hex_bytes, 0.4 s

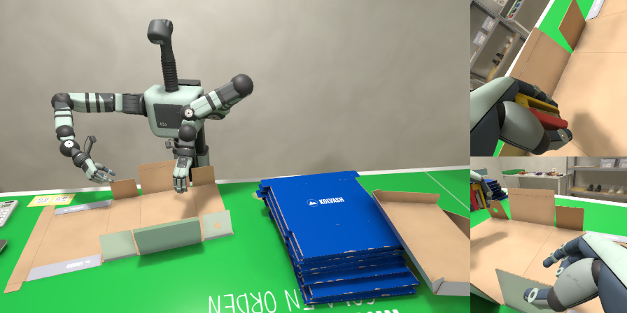R -504 643 892, 74 64 20, 25 1 -97, 22, tips 13 15 105, 13 63 105, 5 37 62, -8 34 56. L -210 633 813, -1 100 0, 15 0 99, 28, tips 14 -19 104, 18 -59 105, 4 -60 105, -11 -54 102. Base. Camera 766, -1 53 85, 100 1 0

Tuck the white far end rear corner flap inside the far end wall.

6A78058F6800800800BAE8008008008008008008008008008008008007F57E5C86800800800D5D800800800800800800800800800800800800800800800
